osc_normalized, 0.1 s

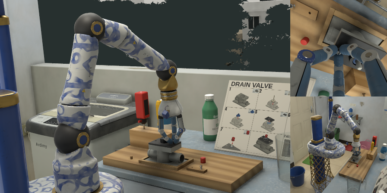R 447 -32 1006, 3 -2 -100, -12 99 -3, 5, tips 0 -11 147, 10 5 146, -8 5 147. Base. Camera -616 -1197 1491, 62 76 -20, 76 -64 -7

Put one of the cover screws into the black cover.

[0.000, 0.000, -0.003, 0.000, 0.000, 0.000, 0.95, 0.000, -0.010, 0.003, 0.013, 0.006, 0.004, -0.013, 0.007, 0.004, 0.000, 0.000, 0.000]
